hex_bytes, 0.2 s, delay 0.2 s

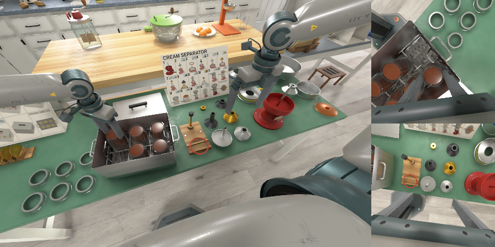R 228 392 386, 0 100 0, 95 0 32, 128. L -319 517 345, 0 100 0, -94 0 33, 66. Base. Camera 652, 0 79 61, 100 0 0

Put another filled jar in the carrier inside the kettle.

8008008008008008000008008008008008008008F6800800800
